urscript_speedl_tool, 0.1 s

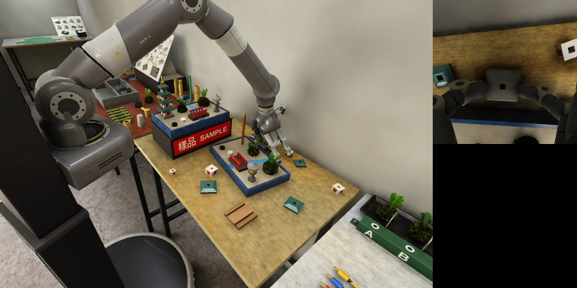R 224 561 818, 14 99 8, 47 0 -88, 41, tips 0 -36 159, 30 117 164, 0 28 160, -30 118 162. Base. Camera 581, 0 56 83, 100 0 0

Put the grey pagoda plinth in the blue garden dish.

speedl(in_tool([0.024, 0.002, -0.204, 0.03, 0.01, -0.17]), a=5)
rq_move(211)
set_thumb([0.000, 0.000, 0.000])
set_index([0.000, -0.024, 0.015])
set_middle([0.000, 0.000, 0.000])
set_ring([0.000, -0.030, 0.023])
set_base([0.000, 0.000, 0.00])
